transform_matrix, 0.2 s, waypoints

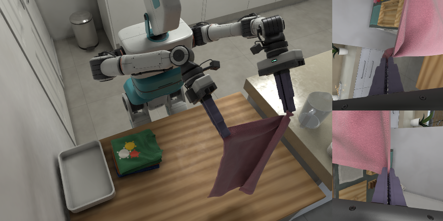R 701 -69 1315, 88 8 -47, 47 -10 88, 3. L 713 158 1317, 79 -17 -59, -61 -34 -72, 3. Base. Camera 1021 -394 1952, -57 26 -78, 43 90 -2
right matrix: -0.027 0.474 0.880 0.701 0.991 -0.100 0.085 -0.069 0.128 0.875 -0.467 1.315; gripper: 0.003
left matrix: 0.082 -0.611 0.787 0.713 -0.927 -0.337 -0.165 0.158 0.366 -0.716 -0.594 1.317; gripper: 0.003
base: 0.000 0.000 0.000

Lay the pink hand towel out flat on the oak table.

right matrix: -0.028 0.473 0.881 0.701 0.992 -0.098 0.084 -0.069 0.126 0.876 -0.466 1.315; gripper: 0.000
left matrix: -0.013 -0.627 0.779 0.713 -0.968 -0.188 -0.167 0.160 0.251 -0.756 -0.605 1.318; gripper: 0.000
